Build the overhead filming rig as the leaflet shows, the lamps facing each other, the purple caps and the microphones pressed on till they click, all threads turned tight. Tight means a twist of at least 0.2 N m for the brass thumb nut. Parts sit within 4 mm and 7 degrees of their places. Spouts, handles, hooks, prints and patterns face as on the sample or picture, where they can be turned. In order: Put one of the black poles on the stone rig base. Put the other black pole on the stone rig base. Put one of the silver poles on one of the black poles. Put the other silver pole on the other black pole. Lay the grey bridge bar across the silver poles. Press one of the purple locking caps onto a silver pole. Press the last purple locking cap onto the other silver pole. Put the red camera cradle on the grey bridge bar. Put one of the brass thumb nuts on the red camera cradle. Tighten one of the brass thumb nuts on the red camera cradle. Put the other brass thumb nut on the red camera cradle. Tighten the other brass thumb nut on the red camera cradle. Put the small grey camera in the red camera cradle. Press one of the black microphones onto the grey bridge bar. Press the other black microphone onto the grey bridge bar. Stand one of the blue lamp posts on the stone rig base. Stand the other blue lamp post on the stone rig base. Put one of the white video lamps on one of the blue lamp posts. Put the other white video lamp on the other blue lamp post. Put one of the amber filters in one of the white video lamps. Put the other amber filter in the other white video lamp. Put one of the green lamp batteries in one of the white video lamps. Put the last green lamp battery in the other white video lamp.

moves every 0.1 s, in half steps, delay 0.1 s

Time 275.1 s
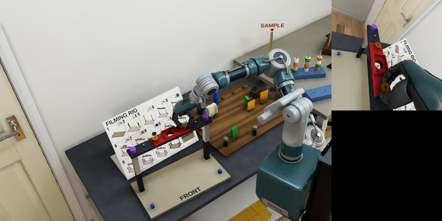C540 R487762534500600499402500519019t515530624i524563625m507564626r490542556l478541551e587717565

R499498496500616500500t501506498l501499502
R497498497500620500500t501508498i500497499m499495498l501500501e426442415
R497498497500620500500t501509498i500496499m499494498r500501499l501500499
R499498496502618500500t502510498i499495499
R499498496502618500500t502511497m500493497r500501498l500501498e414492422
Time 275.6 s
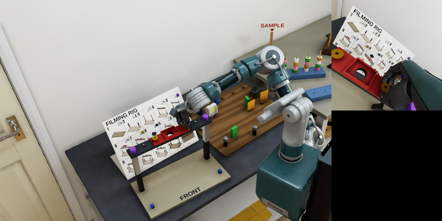C540 R487762534499600499460501592018t515529624i524562625m506564626r490542558l479541553e572701546

R498498499500620500500t502510497i499496499
R497498497500620500500t502508498m500495498
R499498496500606500500t502507498i500497499e425554487
R499498496500586500500
R502500500498554500500t502506499i500499500l500499501e467526491
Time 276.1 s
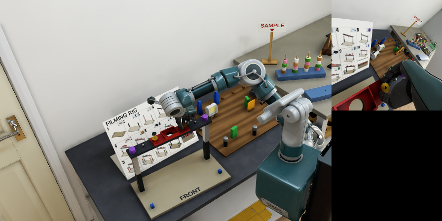C540 R486762534498600500556501583018t515530624i524561625m506564626r490543556l478542551e552705533

R501498498500524500500r500500501
Rr500499501
Rl501500501
Rm500495498
Rt503505499i499500500r500500501
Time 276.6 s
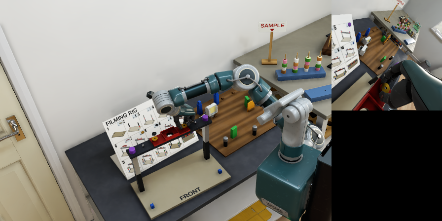C540 R486762534498600500574501567018t514529624i524561625m506564626r490542557l478541552e548708531

Rt503504499i500501500m500496498r500500502l500499501
Rt502503500
R501496498t501501500m500498500r500499500
R501492498500502500500t499500500m500501500r500500499l500501499
R501486498t499499500i500501500e500492490
R501482498t499498500i500502500m500502500e501488485
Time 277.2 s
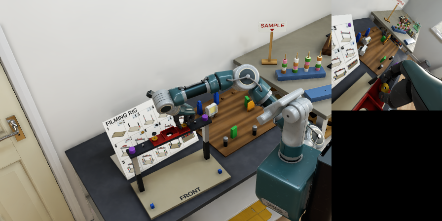C540 R486762534498600500575501566021t515528625i524563625m507566626r490542558l478541553e549708531

R501478496t500497500i500503500m500503500e502486483
R500480498t500493500i500508500m500506500r500500502l501499502e501490485
R500486498t501495500r500500503l500499503e499494488
R501494498r500500504l500500504
Rr500500503l500500503
